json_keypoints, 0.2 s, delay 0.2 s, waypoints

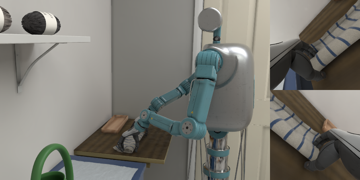R 478 -45 17, 0 0 -100, 99 16 0, 58, tips 15 11 124, 21 83 125, 4 83 125. L 436 215 16, 0 0 -100, -99 -16 0, 58, tips 15 -10 124, 21 -83 126, 4 -83 125. Base. Camera -151 1519 600, 39 -91 -18, -92 -39 1
{"right": {"points": [478.2, -44.9, 136.7, 439.7, -50.9, 16.8, 516.2, -38.5, 16.6], "thumb": [14.8, 10.6, 124.1], "index": [21.4, 83.1, 125.3], "middle": [4.1, 83.3, 125.0]}, "left": {"points": [436.0, 214.5, 135.8, 397.5, 208.4, 15.8, 474.5, 220.7, 15.9], "thumb": [15.0, -10.3, 124.2], "index": [21.0, -83.2, 125.6], "middle": [3.6, -83.2, 125.5]}, "base": [0.0, 0.0, 0.000]}

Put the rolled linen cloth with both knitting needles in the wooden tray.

{"right": {"points": [478.0, -45.3, 136.0, 445.6, -50.3, 16.1, 509.9, -39.7, 16.0], "thumb": [14.9, 17.8, 124.1], "index": [21.3, 76.7, 125.3], "middle": [4.1, 77.3, 125.0]}, "left": {"points": [436.4, 214.5, 136.7, 403.9, 209.4, 16.7, 469.1, 219.8, 16.8], "thumb": [15.0, -17.2, 124.2], "index": [21.0, -77.3, 125.6], "middle": [3.6, -76.8, 125.5]}, "base": [-0.4, -0.3, 0.000]}
